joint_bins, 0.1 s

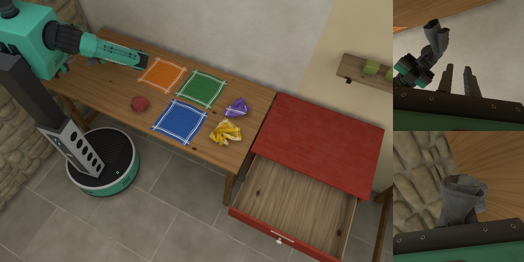R joints 38 30 -90 92 -116 6 -107, 451 57 962, 23 85 -47, -25 -42 -87, 18. L joints -23 36 -43 107 -105 -35 -82, 361 157 991, 94 -31 -13, 34 85 40, 20. Torso joints 938. Base. Camera -707 -1181 2385, 48 20 -85, 33 -94 -4

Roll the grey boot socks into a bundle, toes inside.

124 136 132 136 122 136 130 35 128 128 128 128 128 128 128 47 128 128 128 128
